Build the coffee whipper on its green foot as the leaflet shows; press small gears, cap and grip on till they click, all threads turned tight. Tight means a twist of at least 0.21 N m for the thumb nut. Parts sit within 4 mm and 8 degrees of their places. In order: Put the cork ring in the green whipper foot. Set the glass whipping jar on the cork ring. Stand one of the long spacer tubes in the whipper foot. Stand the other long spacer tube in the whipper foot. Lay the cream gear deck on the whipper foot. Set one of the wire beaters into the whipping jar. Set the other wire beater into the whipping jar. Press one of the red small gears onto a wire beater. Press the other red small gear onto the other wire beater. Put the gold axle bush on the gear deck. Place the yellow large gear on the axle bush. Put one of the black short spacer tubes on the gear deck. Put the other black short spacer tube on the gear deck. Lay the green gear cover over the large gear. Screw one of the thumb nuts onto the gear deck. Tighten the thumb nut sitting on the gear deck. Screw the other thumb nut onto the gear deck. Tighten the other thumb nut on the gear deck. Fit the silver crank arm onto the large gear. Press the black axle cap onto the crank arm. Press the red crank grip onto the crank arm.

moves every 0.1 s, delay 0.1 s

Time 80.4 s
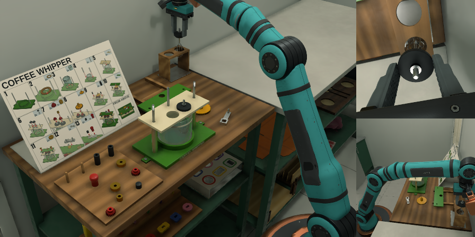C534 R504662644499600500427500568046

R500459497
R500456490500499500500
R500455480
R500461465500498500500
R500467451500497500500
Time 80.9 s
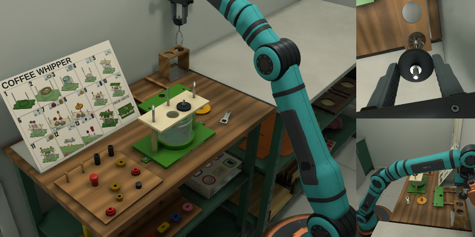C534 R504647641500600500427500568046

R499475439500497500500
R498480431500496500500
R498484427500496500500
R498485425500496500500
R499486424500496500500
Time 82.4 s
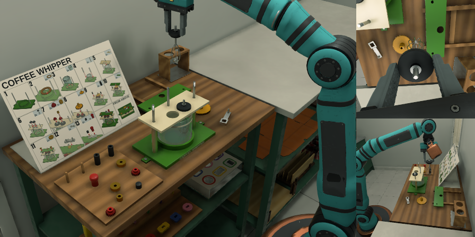C534 R499628556500600500416500555046

R499486425499496500500
R499487425499496500500
R499489427499496500500
R499498433500496501500
R499509440500496501500
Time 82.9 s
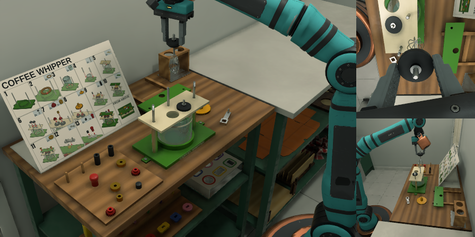C534 R498624530500600500414500551046

R500527452
R500542463499498500500
R500549474
R500548482499499500500
R501538488
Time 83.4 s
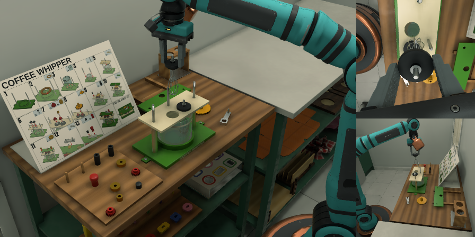C534 R497637514500600500412500548046

R502527493
R502515497
hold
hold
hold
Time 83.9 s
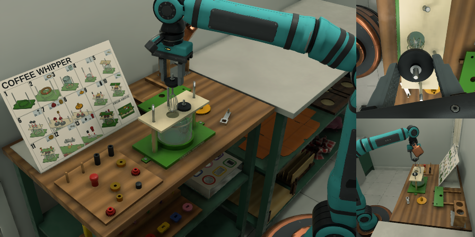C534 R497646511500600500412500548046

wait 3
R502499500
hold
hold
R502500500
R502503500
R502506500
R502510500
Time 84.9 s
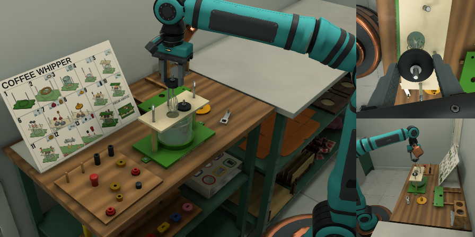C534 R497647512500600500412500548046

R502514500
R502519500
R502524500
R502528500
R501529500
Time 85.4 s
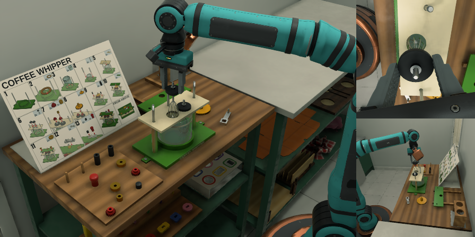C534 R497655512500600500412500548046

R501530500
R501530500
R501530500
R502530500
R502529500
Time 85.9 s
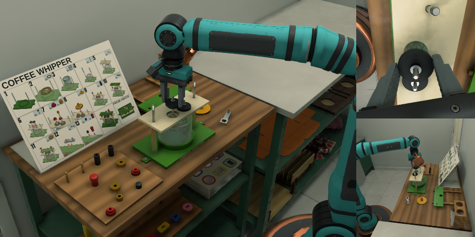C534 R497667512500600500412500548046

R502524500
R501518500
R501510499
R501505499
hold
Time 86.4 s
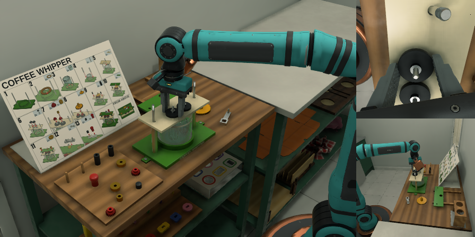C534 R497675512500600500412500548046

hold
R501500500500500500514
hold
hold
hold
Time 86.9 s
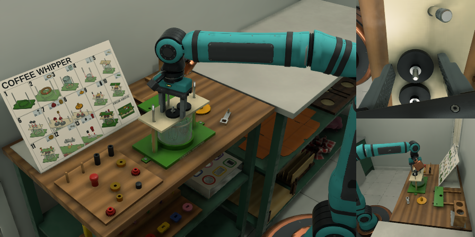C534 R497675512500600500412500548060

R502497500
R502492500
R502485500
R501471499
R500458498500499500470
R496450493500494500500
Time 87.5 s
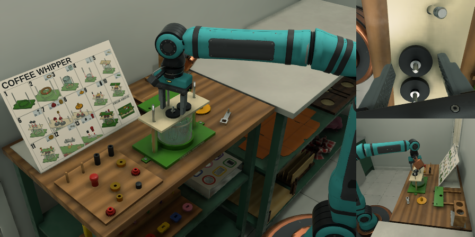C534 R497668512500600500412500548054

R490450486500488500500
R481462474500477500500
R472477463500468500500
R465496454500460500500
R461512449500457500500
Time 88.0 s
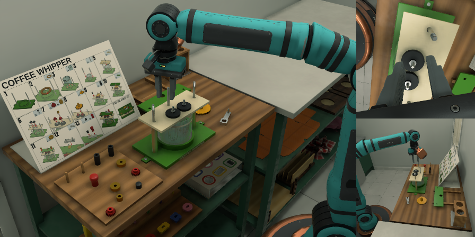C534 R489655502500600500402500519030

R461527449500457500500
R464538452499460501500
R469549459499465501500
R475557465499470501500
R480564473500476501500
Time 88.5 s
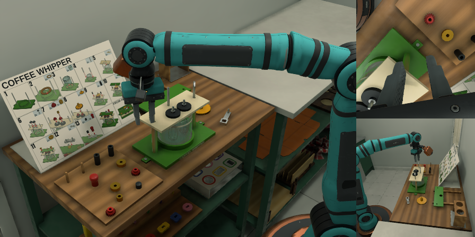C534 R475670485500600500405500467030

R485567478500482501500
R489564484500486501500
R492557487499490500500
R495543491499493500500
R497530495
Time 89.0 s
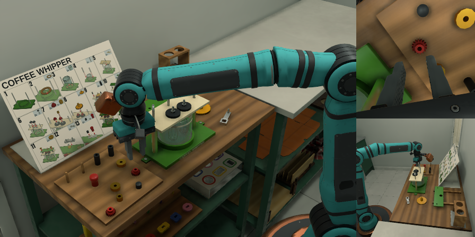C534 R469694478500600500414500449030

R499517497500498501500
R500507499500499501500
hold
hold
hold
R501504499
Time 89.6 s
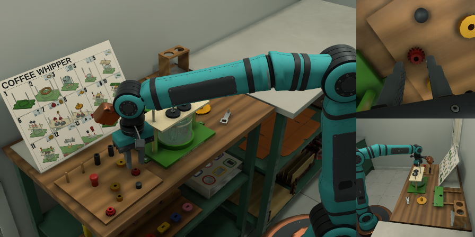C534 R469698478500600500415500448030

R501508499
R501513499
R501515499
R501512499
R501507499
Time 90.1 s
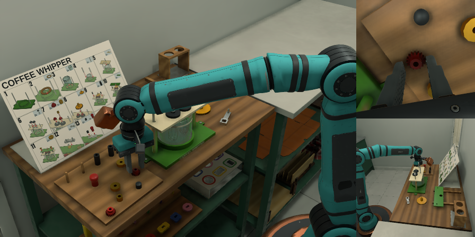C534 R469703477500600500415500448030

R501503500
hold
hold
R501499500500500500478
hold
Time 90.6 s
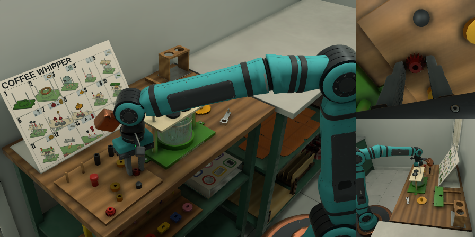C534 R469704477500600500415500448016

hold
hold
R502497500
R502493501
R503486502500499500500
R506474505500498500500
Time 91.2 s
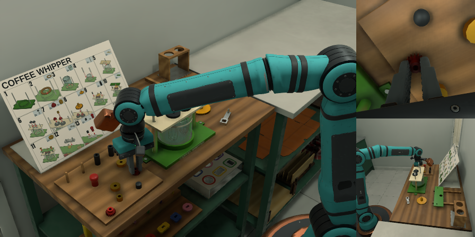C534 R469703478500600500415500447015

R509462509500497500500
R513450514500495500500
R516442518500494500500
R518437520500493500500
R520435522500493500500
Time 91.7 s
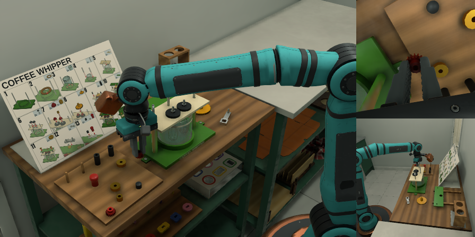C534 R473685483500600500418500442015

R521435523500492500500
R522436524500492500500
R523438525501491500500
R524443527501491500500
R527454531501490500500
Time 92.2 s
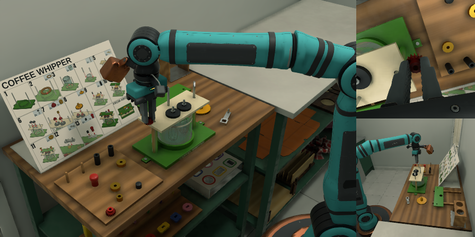C534 R481661492500600500425500433015

R531467536500488500500
R536485542500486500500
R540500546500484500500
R542510548500484500500
R542516548501484500500
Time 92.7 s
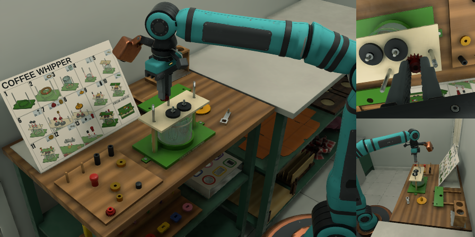C534 R494655508499600499439499421015

R537517543501486500500
R531517535501488500500
R522514524501492500500
R514511514
R507507507500498500500
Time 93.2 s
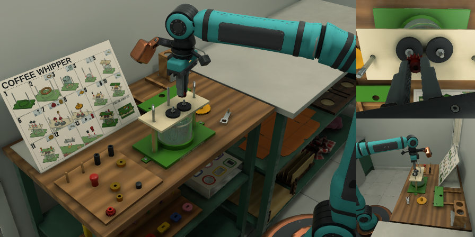C534 R506661521499600500452500413015

hold
R502500501500499500500
hold
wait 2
R502501500
R502503500
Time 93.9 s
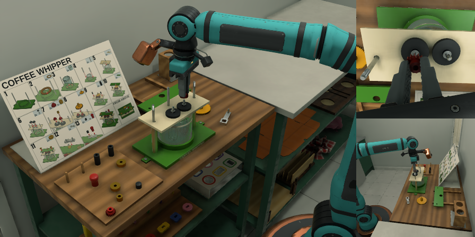C534 R506663521500600500453500412015

R502507500
R502510500
R502512500
R502513500
R502513500
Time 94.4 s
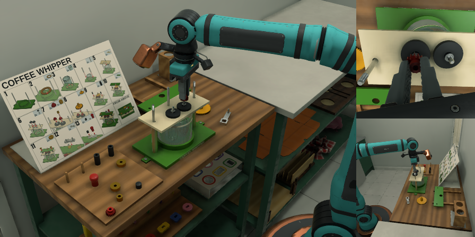C534 R506666522500600500453500412015

R501513500
R501513499
R501511499
hold
R501507500
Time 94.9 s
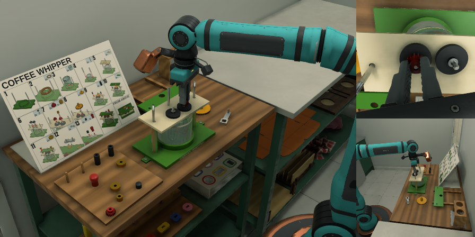C534 R507670521499600500453500412015

R500502500
R500497500
R501495500
R501493500
hold
